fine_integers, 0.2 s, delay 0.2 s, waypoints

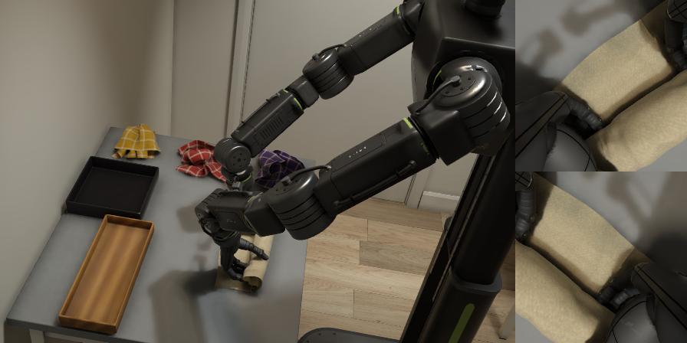R 373 -31 32, -84 12 -52, 53 1 -85, 41, tips 13 6 104, 18 60 106, 4 60 106, -11 60 102, -23 54 92. L 373 95 35, -84 -12 -53, -53 0 85, 41, tips 13 -10 104, 18 -63 105, 3 -63 106, -11 -65 102, -23 -58 92. Base. Camera 336 1093 1111, 5 -78 -63, -98 -15 11
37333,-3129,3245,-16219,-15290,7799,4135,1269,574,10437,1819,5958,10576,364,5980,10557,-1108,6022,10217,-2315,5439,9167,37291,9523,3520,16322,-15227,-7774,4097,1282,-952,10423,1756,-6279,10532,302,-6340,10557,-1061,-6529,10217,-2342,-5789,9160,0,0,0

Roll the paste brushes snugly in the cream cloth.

37352,-3117,3788,-16471,-15565,7519,2702,1272,1384,10438,1757,6375,10576,359,6504,10559,-1049,6576,10218,-2319,6474,9217,37240,9453,3445,16328,-15220,-7783,2615,1347,-2619,10256,1696,-5440,10420,325,-5828,10433,-1038,-6279,10147,-2332,-5769,9158,36,50,1
